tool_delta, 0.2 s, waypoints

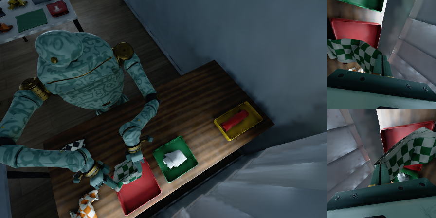R -236 769 -32, 51 73 -46, -37 67 65, 3. L -119 768 35, 13 73 -67, 38 -67 -64, 2. Base. Camera 1005, 0 91 42, 100 0 0

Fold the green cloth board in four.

R502500500500501500501 L502500501500501500502 B500500500
